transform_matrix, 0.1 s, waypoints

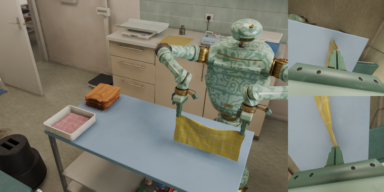R 562 -189 203, 16 1 -99, 99 0 16, 2. L 559 141 203, 16 -1 -99, 99 1 16, 2. Base. Camera 1611 196 1001, -74 -42 -52, -49 87 -2
right matrix: -0.002 0.986 0.165 0.562 1.000 0.000 0.010 -0.189 0.010 0.165 -0.986 0.203; gripper: 0.002
left matrix: -0.007 0.987 0.162 0.559 1.000 0.008 -0.005 0.141 -0.007 0.162 -0.987 0.203; gripper: 0.002
base: 0.000 0.000 0.000

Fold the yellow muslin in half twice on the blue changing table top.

right matrix: -0.002 0.981 0.193 0.580 1.000 0.000 0.006 -0.189 0.006 0.193 -0.981 0.211; gripper: 0.001
left matrix: -0.006 0.983 0.184 0.577 1.000 0.007 -0.005 0.141 -0.006 0.184 -0.983 0.212
